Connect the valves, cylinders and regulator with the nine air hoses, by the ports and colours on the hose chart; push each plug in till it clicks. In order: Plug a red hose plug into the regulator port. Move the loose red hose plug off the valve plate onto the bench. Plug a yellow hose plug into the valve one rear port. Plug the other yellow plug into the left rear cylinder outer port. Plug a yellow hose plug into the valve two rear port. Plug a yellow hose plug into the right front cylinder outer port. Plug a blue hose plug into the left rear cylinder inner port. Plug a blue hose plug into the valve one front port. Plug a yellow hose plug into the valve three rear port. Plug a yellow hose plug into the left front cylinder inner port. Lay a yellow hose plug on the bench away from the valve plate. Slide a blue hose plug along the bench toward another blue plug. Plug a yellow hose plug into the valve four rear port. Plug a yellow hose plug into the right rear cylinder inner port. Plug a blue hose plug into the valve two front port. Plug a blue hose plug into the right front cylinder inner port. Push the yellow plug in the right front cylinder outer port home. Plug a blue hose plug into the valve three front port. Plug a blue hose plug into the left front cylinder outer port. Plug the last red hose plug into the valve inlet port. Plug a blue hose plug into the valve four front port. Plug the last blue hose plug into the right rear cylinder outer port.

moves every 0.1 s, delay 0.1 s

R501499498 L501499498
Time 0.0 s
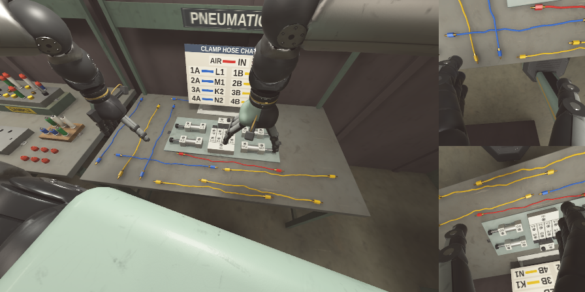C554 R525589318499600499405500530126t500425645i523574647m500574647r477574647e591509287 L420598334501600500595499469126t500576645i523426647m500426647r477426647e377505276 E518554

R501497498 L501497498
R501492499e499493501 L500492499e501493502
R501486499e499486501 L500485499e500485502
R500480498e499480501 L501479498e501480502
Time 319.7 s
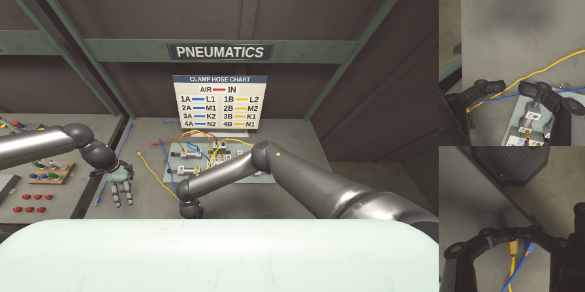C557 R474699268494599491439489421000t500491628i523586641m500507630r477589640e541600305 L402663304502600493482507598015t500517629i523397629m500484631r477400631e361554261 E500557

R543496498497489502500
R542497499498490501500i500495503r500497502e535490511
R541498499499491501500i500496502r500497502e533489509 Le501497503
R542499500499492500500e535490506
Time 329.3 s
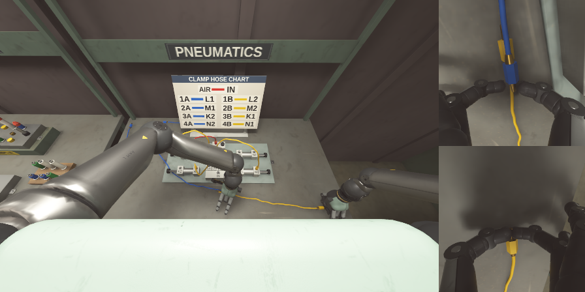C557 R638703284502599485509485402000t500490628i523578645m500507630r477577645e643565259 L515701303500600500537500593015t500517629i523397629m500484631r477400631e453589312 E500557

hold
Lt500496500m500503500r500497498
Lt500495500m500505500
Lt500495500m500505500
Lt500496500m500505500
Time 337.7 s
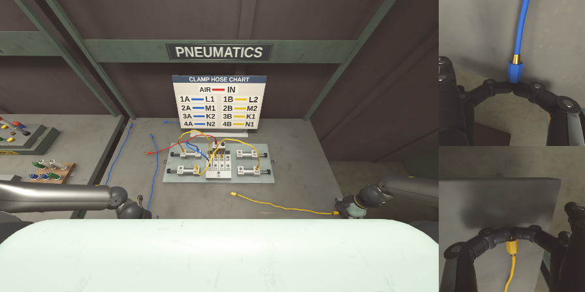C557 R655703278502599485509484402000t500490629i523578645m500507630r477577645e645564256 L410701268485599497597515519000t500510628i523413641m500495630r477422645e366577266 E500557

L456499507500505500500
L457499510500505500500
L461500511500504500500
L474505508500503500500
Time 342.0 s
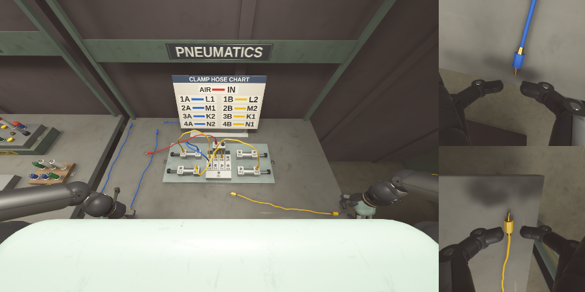C557 R655692278502599484509484402020t500480629i523602629m500518631r477603629e647558248 L386692274485599498598515509021t500520629i523399631m500481630r477397629e358562248 E500557

R500499499
hold
hold
hold
Rt500499501m500500501
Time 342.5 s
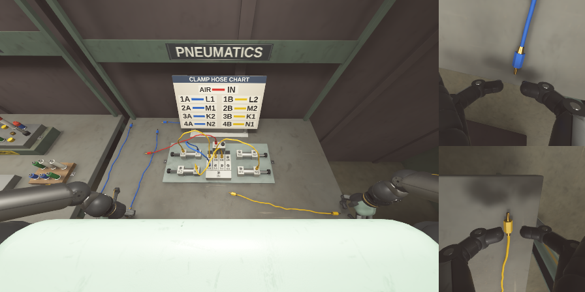C557 R655692278502599484509484402020t500480629i523602629m500518631r477603629e647558248 L386692274485599498598515509021t500520629i523399631m500481630r477397629e358562248 E500557

Rt500492508m500508507
Rt500475517m500525516
Rt500458517m500539516
Rt500454508m500543508
Rm500530501
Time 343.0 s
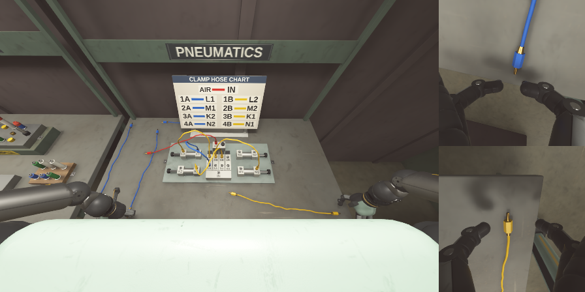C557 R655692278502599484509484402079t500451647i523602629m500549648r477603629e647558248 L386692274485599498598515509021t500520629i523399631m500481630r477397629e358562248 E500557

Rt500480497m500518498
hold
hold
R485492503500513502500t500502500m500498500 L521499503501494499500t500498500i500498498m500502500
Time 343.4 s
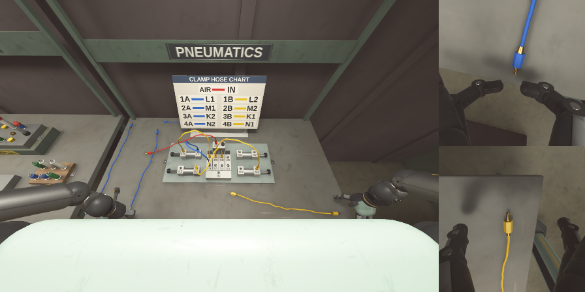C557 R655692278502599484509484402126t500425645i523602629m500573647r477603629e647558248 L386692274485599498598515509021t500520629i523399631m500481630r477397629e358562248 E500557

R469484507499526504500t500506500m500494500 L542498507502489499500t500498499i500499499m500503499
R463480510498531505500t500509500m500491500 L551498510502487499500t500493496i500501501m500512494r500503502e512518538
R463480510497531506500t500510499m500490499 L550498510502487499500t500498500i500498498m500502500r500501500
R463481510496530506500t500510499m500490499 L550498510502487499500t500496498i500499499m500507497r500502502
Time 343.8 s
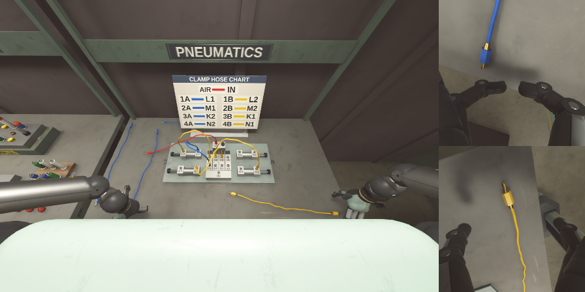C557 R642685281491598484474482405115t500432646i523602629m500565647r477603629e647556246 L403692277487599498596513525011t500516627i523400632m500488628r477399631e360567257 E500557

R463481508495530506500t500508500m500490500 L551498509501486499500t500501502i500497497m500496503r500498498
R464481508493530505500t500507500m500490500 L550498508501486499500
R463480509492531505500t500506500m500489500 L551498509502486499500
R462481509492530506500t500506500m500488500 L551499509501486499500i500496496r500496497
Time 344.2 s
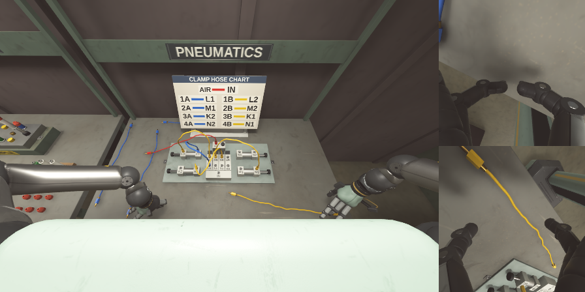C557 R625677285476596484436472428093t500442645i523602629m500553647r477603629e647555244 L426691281489599498589511545012t500516629i523400632m500486630r477400632e370576275 E500557

R463481509491529506500t500507499m500488500 L551498510501487499500t500501500r500496496e539520539
R462481509489529506500t500508499m500488500 L551498510501487499500i500497497e542518537
R463481509488529506500t500509500m500488500 L550498510501486499500r500499499e542517531
R463481509487529506500t500509500m500489500 L550498508501486499500e545515529
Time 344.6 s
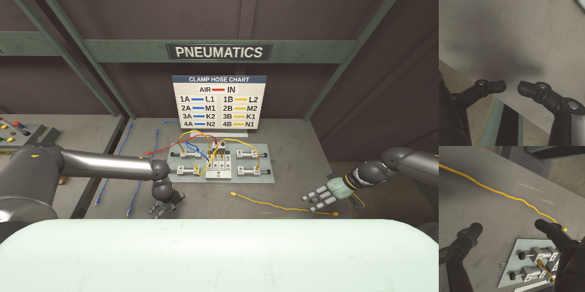C557 R609670289462591484415459467072t500449645i523602629m500539647r477603629e647554245 L448691286491600497578509562014t500517629i523400632m500485630r477398629e386586291 E500557

R463481509487527505500t500509500m500489500 L550498508501486499500i500497498e549505533
R463481508486527505500t500509500m500489500 L550498509501486499500e553496535
R462481509485527506500t500509500m500495500 L550498510501486499500i500497497e553496529
R463481509484526506500t500510500m500496500 L549498509501486499500e551495523
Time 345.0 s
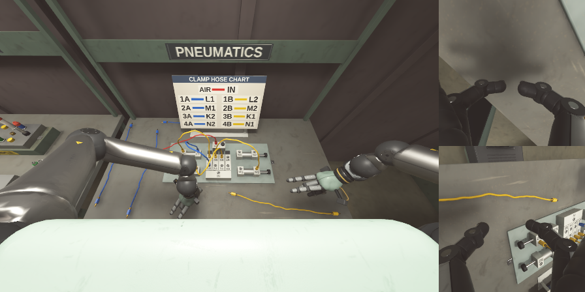C557 R592661294449585485414451514049t500459645i523602629m500526647r477603629e647554246 L470690290493600496564508577014t500517629i523399630m500485630r477397629e407588305 E500557

R462481509483525506500t500511500 L549498509501486499500i500499499e549498516
R462481508482525506500t500512500 L549498509501487499500e548497512
R462481508481525506500t500504499m500493498r500499501 L550498508501487499500e549495510
R462481509480524506500t500513496i500496504m500478492r500497503 L550498509501487499500e546498505
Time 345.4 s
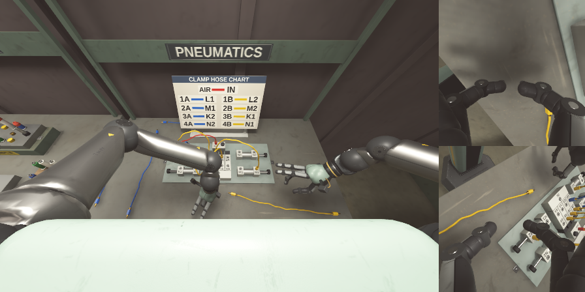C557 R576653298437576486432454557035t500470645i523602629m500523647r477603629e646555249 L492690294495600495547507588014t500517629i523397629m500485630r477397629e429587312 E500557

R465483508481521506500t500502500i500501500m500501500r500499500 L550498509500486498500e543501501
R478489504489513504500t500502500m500502501r500500499 L549498508500486498500e545495501
R491495501496505502500t500499502m500512504r500502498 L547497508500487499500e544494499
L529497504500492499500e527498497
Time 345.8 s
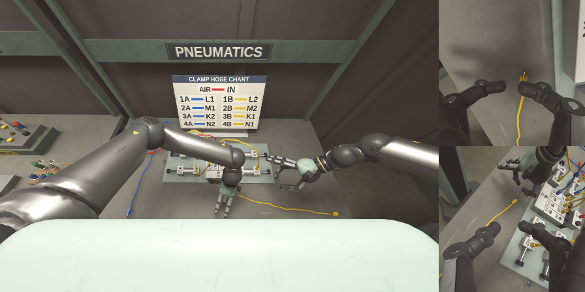C557 R564647301429569487452465580025t500475644i523601630m500518645r477601630e646556252 L515689299498600494528506596014t500517629i523397629m500485630r477397629e449586314 E500557

L509499500
Rt500501500i500502498
hold
hold
